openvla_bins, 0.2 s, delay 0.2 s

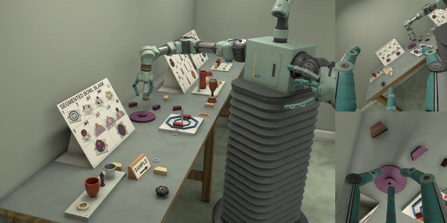R -138 -93 2031, -12 91 40, 94 24 -26, 49, tips 0 -33 147, 28 16 146, -28 16 147. L 447 -93 1286, -84 -14 52, 54 -26 81, 142, tips 0 82 147, 71 -41 147, -71 -41 147. Base. Camera 778, 1 -93 -37

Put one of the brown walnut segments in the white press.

110 127 155 127 163 142 89 128 128 128 128 128 128 128 128 128 128 128 128 128 128 128 255 128 128 128 128 128 128 128 128 128 128 128 128
